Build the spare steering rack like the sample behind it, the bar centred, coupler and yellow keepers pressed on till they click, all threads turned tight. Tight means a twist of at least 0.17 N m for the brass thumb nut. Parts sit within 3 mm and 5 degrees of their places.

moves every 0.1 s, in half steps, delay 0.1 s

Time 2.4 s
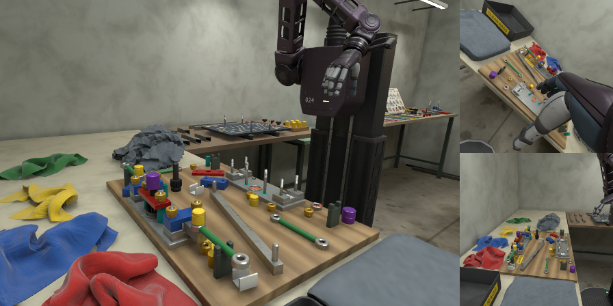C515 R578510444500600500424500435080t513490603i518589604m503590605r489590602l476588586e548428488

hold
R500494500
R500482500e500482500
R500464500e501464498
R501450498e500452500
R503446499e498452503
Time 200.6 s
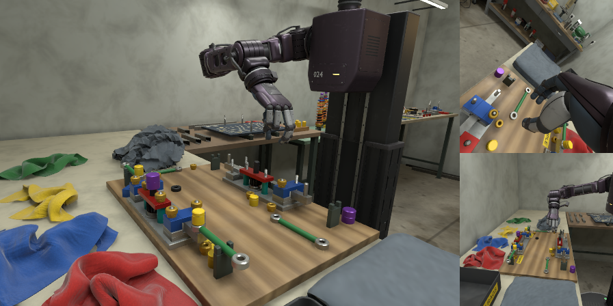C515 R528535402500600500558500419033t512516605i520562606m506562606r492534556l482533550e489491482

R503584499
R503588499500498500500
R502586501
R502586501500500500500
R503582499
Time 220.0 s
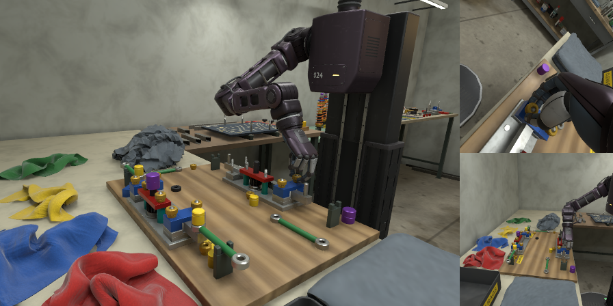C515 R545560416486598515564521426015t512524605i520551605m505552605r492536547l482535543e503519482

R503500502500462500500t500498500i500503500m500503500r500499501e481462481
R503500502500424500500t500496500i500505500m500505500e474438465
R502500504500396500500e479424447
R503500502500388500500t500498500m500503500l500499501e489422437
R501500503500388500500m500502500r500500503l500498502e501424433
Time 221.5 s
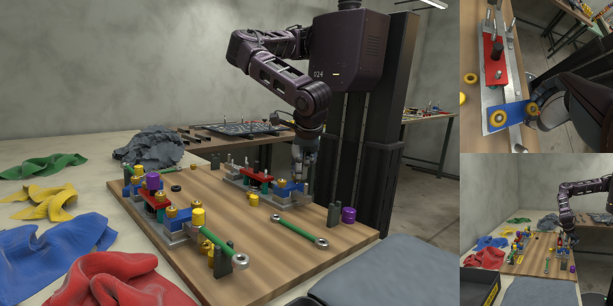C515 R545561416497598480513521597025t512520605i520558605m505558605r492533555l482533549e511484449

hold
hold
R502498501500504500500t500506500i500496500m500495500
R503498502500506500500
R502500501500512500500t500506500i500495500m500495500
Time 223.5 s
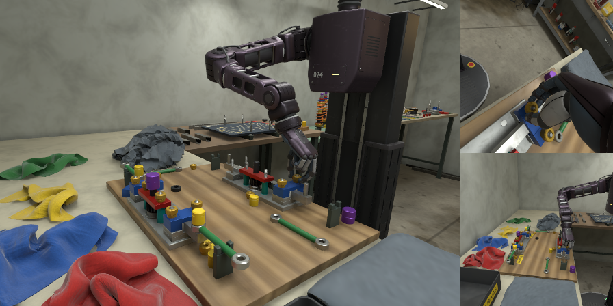C515 R544561416484598512578520441014t512526605i521553605m506552605r492534549l482533544e494494473

R503498499498536499500e562666564
R500500500500536500500e576640549
R497502501500530500500e567598532
Rt505519494i498493498m499493497r500501499l500501499
R500502500501504503500
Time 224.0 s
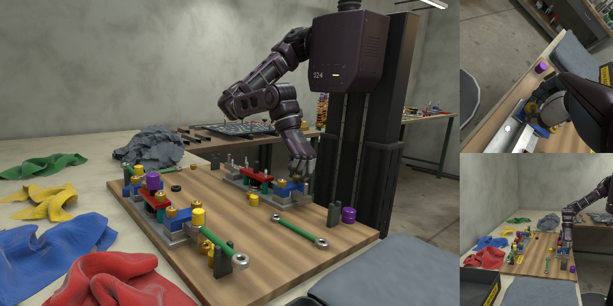C515 R544561416490598516558519421014t512525605i521552605m506552605r491534548l482534544e507525485

hold
Rt502517494i498491497r500501499
Rt501514496i499492498m500494498
R503500499500496500500t500505499i500497499m500498499
R504498500500488500500t500499500i500501500m500501500r500499500e490488494
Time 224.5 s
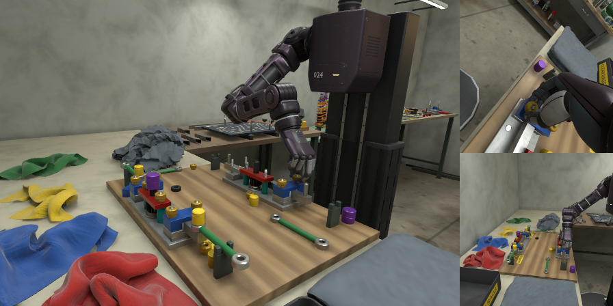C515 R544561416489598516557520420014t514526605i520553605m505552605r492536547l482535543e508526485

R508498502501454503500t500497500i500503500m500503500e464450478
R510498504501414503500t500496500i500505500m500505500e444406454
R505498503499390502500t500495499i500505500m500506500r500498502l500500502e449386438
R501498503500384500500t500497499i500502500m500504500r500499505l500499503e471396433
R501500503500382500500t499499500m500501500l501498505e493408428
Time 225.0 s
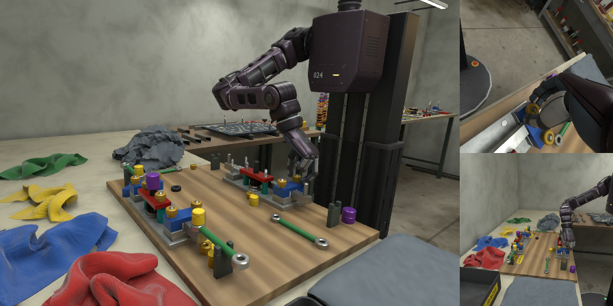C515 R545561416481598509587521456024t513521605i520558605m505557606r492534547l482535543e500512478

R502500504500382500500t499501500r500500503l500499503e509418424
R502498504500382500500r500501503e522420422
R501498503500382500500r500501503l500500501e532424426
R499498502500382500500l500500501e537466443
R499500502500382500500r500500502l500500501
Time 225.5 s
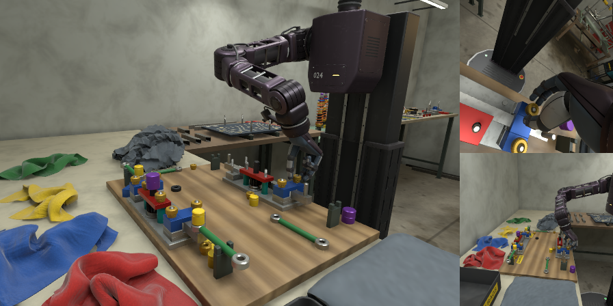C515 R545561416482598489584521550025t512520605i520558605m505558606r492534553l482533547e502491460

R501500503500382500500l500500501e540474454
R499500502500388500500l501499502e540448450
R499498502502424501500
R500498500502464501500
hold
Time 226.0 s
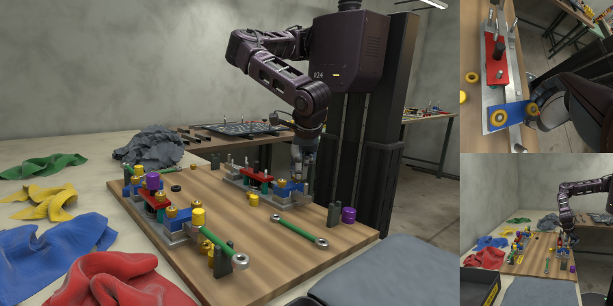C515 R544561416498598479512521597025t512520605i520558605m505558606r492534555l482533550e511483449

hold
R502500501
R503500502500502500500t500506500i499494500m501495500
R502500501500504500500
R503500499500508500500t500503500i500494500m500494500
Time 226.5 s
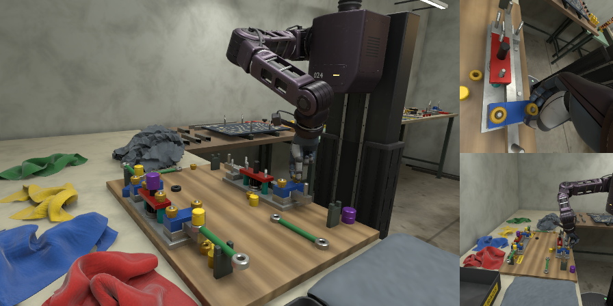C515 R544560417498598479509521597021t512522605i520555606m505556606r492534555l482532550e511483449

R503500499500514500500t500500499i500494500m500494500
R504500500498534499500t500502499i500499499m500498499e486514515
R504500500498570499500t501509498i499497499m500498498e473540533
R506500499500600500500t502515496i499495498m499495497r500500497l500500498e465552546
R503500499500614500500t502516496i499493498
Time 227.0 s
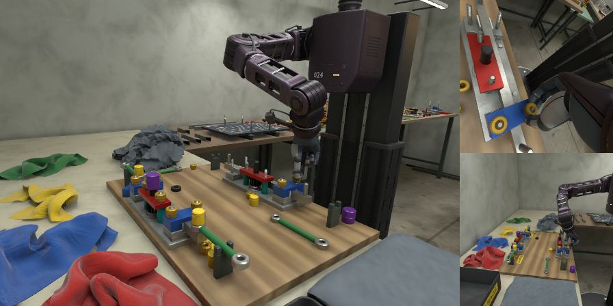C515 R545560416492598480541521589017t511523605i520552605m505552605r492534555l482532550e508487452

R503500499500614500500t503517495i499492497m500495498l501500498e462508543
R504500498500616500500t504517495r500500498l501501498
R504500498500616500500m500494498r500500498
R504500498498616499500r500500498l500500498
R502500497498616499500
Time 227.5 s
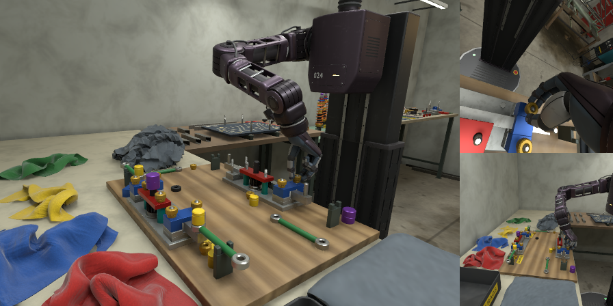C515 R545561416479598496596521516015t510524604i521551605m505552605r492534551l483533547e500490462

R501500498498616499500t506516495i498493498r500500498l500500498
R501500498499602497500e480498532
R503500499499572497500e488522530
R508500498500546500500i498492497r500501498l500501499e500570538
R508498498500534500500e523636559
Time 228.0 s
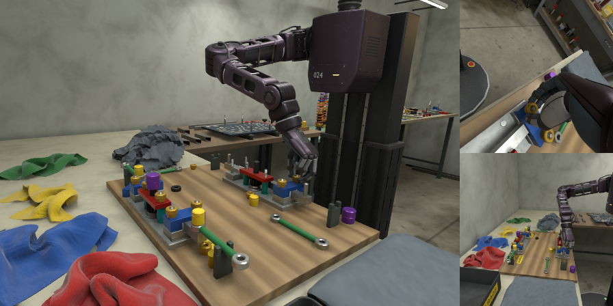C515 R545561416484598511578520441015t512524604i520552605m505552605r492534549l482533544e494490471

R506498499500534500500e551670566
R502500501499534502500e572660558
R500500500501532503500i499494498m500496498r499501499l500501499e572618539
R500500500501522503500e549566520
hold
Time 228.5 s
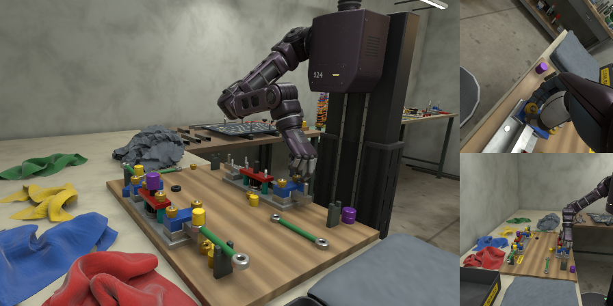C515 R545561416488598516559520422015t512524604i520552605m505551605r492535547l482535543e505523484

hold
R502500501500498500500t503515496i499492498
R503500502500494500500t501507498i499496499m500498499
R504500500500484500500t500499500i499500500m500501500e488484493
R506502501502448501500t500497500i500502500m500502500e460442473
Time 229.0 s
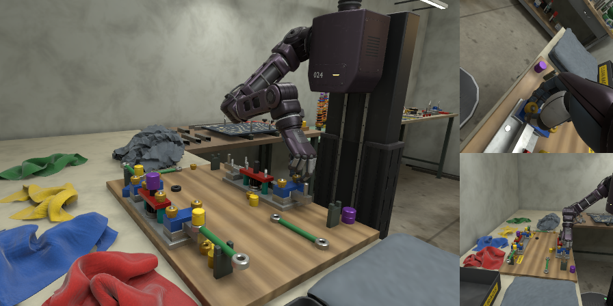C515 R545561416488598515559520422016t513524604i520553605m505552605r491536547l482535543e508526485

R505502503502410501500t500496500i500504500m500504500e443402451
R502502504502388501500e453388436
R501500503500384500500e477400430
R501498503500382500500m500502500r500499502l500500501e497414428
R501498503500382500500t500501500i500501500r501497503l500498504e513420426
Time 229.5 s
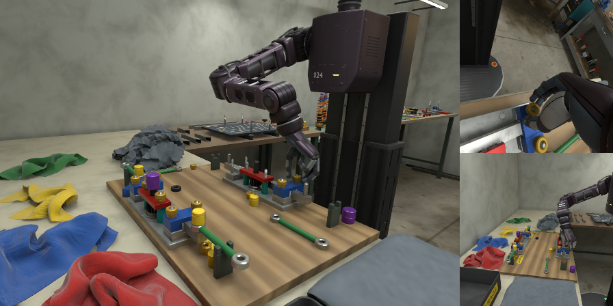C515 R545561416479598502597521488024t512520604i519557605m505556605r491536547l482535543e499506473

R501498503500382500500r500499505l500499503e525418421
R501498503500382500500m500501500e534426425
R499500502499382502500r500500502l501499503e536466445
R499500502499382502500r500500502
R498500503500384500500e540476454
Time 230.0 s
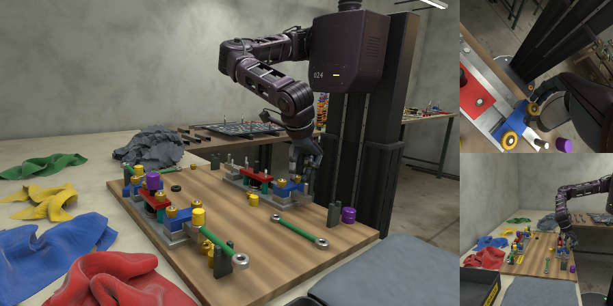C515 R544561416488598482554522581024t512521604i519557605m505558605r492534553l482533548e506490455

R498498503502390501500r500500502l500500502e536450456
R500498500502426501500r500500502
hold
hold
R499500502
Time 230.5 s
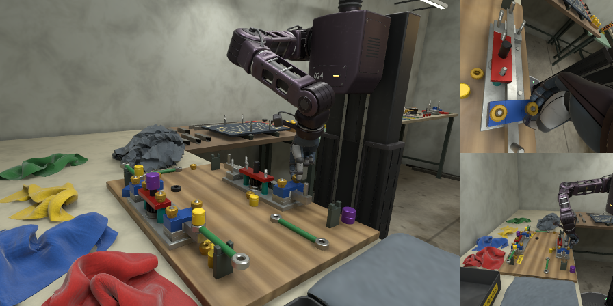C515 R544561416499598479506521598024t512521604i519557605m505558605r492534555l482533550e511483448

hold
Rt500505500i500495500m500496500
R503500499500504500500
R503500499500508500500t500505500i500495500m500496500
R502500501500514500500t500499500i500495500m500496500
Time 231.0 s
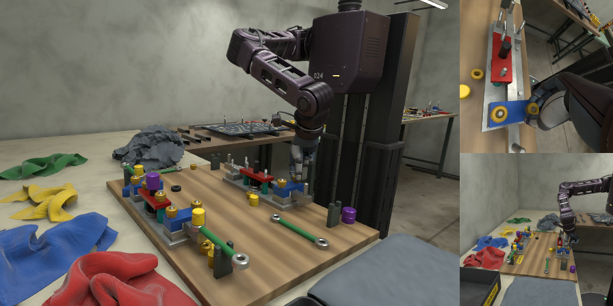C515 R544561416498598479508521597018t512523605i520554606m505555605r492534555l482533550e511484449

R503500502500538500500i500499500m500496501e485514517
R504500500498574499500t500503499i500498499m500501500e473540533
R506500499498602499500t501510498i500497499m500499499e465550546
R504500498500614500500t502516496i499494498m500497497r500500497l501500498
R504500498500616500500i499493498m500494498
